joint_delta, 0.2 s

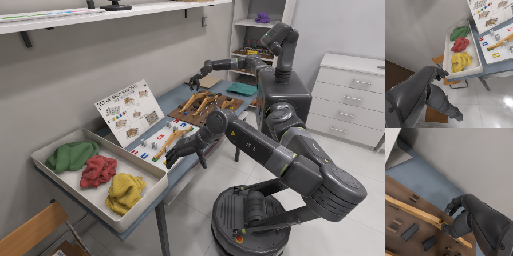R joints 81 83 -86 83 72 -47 30, 490 -596 132, 1 0 -100, 93 -38 0, 28, tips 15 25 125, 24 68 125, 6 68 125, -10 40 66, -22 39 60. L joints 65 101 -41 131 87 -71 36, 355 381 295, 0 0 -100, -100 0 0, 96, tips 15 12 123, 21 -106 124, 4 -106 125, -13 -107 122, -28 -104 102. Torso joints 250. Base. Camera 250 896 806, 14 -81 -57, -99 -17 0

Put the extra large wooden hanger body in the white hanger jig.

R494499498499498507504500t500500500i500500500m500499500r500500499l500500499 B500500500
